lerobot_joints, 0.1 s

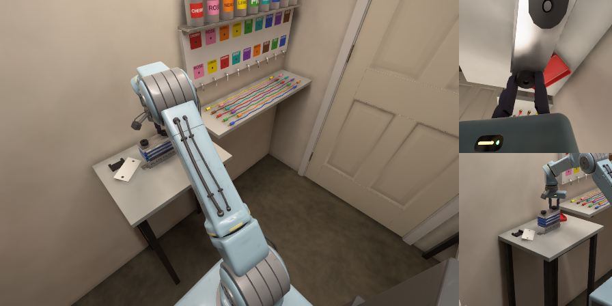R joints 10 45 -6 71 -17 76 25, 665 -136 120, 0 0 -100, 88 47 0, 28. Torso joints 464. Base. Camera -1 127 636, 52 -50 -69, -70 -72 0
{"j1.pos": 9.6, "j2.pos": 44.5, "j3.pos": -5.6, "j4.pos": 71.3, "j5.pos": -17.1, "j6.pos": 75.8, "j7.pos": 25.1, "grip.pos": 40, "t1.pos": 463.9, "forward.pos": 0.0, "left.pos": 0.0, "turn_left.pos": 0.0}

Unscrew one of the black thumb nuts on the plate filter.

{"j1.pos": 12.8, "j2.pos": 44.0, "j3.pos": 1.1, "j4.pos": 72.3, "j5.pos": -22.1, "j6.pos": 75.6, "j7.pos": 1.5, "grip.pos": 0, "t1.pos": 463.8, "forward.pos": -0.2, "left.pos": 0.0, "turn_left.pos": 0.0}
